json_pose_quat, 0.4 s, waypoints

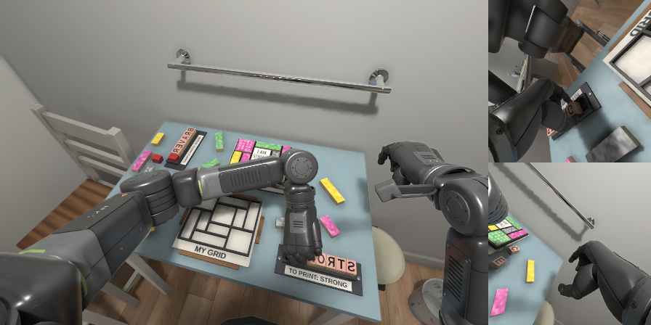R 482 -179 190, 33 3 -94, 93 18 33, 34, tips 14 13 124, 15 80 125, 7 44 74, -10 40 66, -21 39 60. L 328 -44 32, -1 -32 -95, 100 2 -1, 14, tips 15 -26 124, 16 -65 125, 7 -45 63, -10 -43 56, -22 -42 51. Base. Camera 103 21 589, 63 19 -75, 27 -96 -2
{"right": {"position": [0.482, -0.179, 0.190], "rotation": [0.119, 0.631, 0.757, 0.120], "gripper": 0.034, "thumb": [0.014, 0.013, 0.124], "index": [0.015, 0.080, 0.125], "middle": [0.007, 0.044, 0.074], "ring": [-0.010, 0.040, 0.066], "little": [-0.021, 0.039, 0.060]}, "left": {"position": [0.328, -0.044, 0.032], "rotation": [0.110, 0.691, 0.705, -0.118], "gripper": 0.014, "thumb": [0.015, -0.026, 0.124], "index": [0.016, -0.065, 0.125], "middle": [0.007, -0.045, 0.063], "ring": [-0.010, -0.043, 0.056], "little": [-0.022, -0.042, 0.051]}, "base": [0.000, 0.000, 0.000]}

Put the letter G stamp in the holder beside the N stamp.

{"right": {"gripper": 0.033}, "left": {"position": [0.328, -0.044, 0.031], "rotation": [0.111, 0.691, 0.705, -0.117], "gripper": 0.015, "thumb": [0.015, -0.024, 0.124], "index": [0.015, -0.066, 0.125], "middle": [0.007, -0.044, 0.063], "ring": [-0.010, -0.042, 0.056], "little": [-0.021, -0.041, 0.051]}}
